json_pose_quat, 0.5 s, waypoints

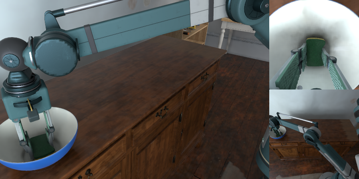R 756 864 994, 1 0 -100, -41 -91 0, 47. Camera 227 1110 1503, 48 -71 -52, -82 -57 1
{"arm": {"position": [0.756, 0.864, 0.994], "rotation": [0.001, -0.978, 0.210, -0.004], "gripper": 0.047}}

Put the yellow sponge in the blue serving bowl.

{"arm": {"position": [0.756, 0.864, 1.024], "rotation": [-0.002, -0.978, 0.210, 0.002], "gripper": 0.074}}
